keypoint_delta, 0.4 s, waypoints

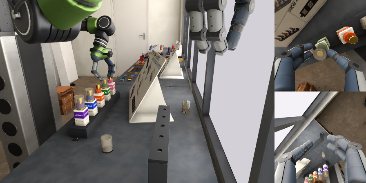R 114 15 258, 0 100 0, -77 0 -64, 33, tips 0 -26 145, 12 25 147, -12 25 146. L -163 214 892, 14 98 11, -70 17 -69, 36, tips 0 26 144, 12 -26 146, -12 -28 147. Base. Camera 377, -1 32 95, 100 2 0

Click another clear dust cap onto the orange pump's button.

R500500500503500503496500497t500500500i500501500m500500500 L595405439528500463505496523t500511501i500492501m500491500 B500500500
